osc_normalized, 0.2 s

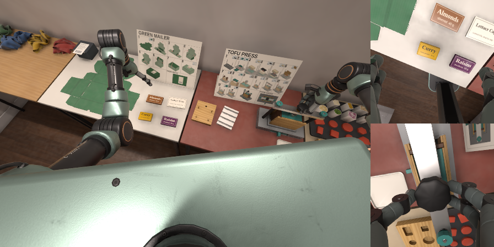R 395 -639 219, 0 0 -100, 85 -53 0, 39, tips 0 -29 145, 12 28 146, -12 28 146. L 590 192 266, 0 0 -100, 0 -100 0, 126, tips 0 75 145, 12 -74 147, -12 -74 147. Base. Camera 112 -8 832, 39 -4 -92, -11 -99 0

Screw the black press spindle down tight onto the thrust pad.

[0.001, 0.003, -0.002, 0.000, 0.002, -0.692, 0.61, 0.000, 0.000, 0.000, 0.000, 0.000, 0.000, 0.000, 0.000, 0.000, 0.000, 0.000, 0.000, 0.000, 0.000, 0.000, -1.00, 0.000, 0.000, 0.000, 0.000, 0.000, 0.000, 0.000, 0.000, 0.000, 0.000, 0.000, 0.000]
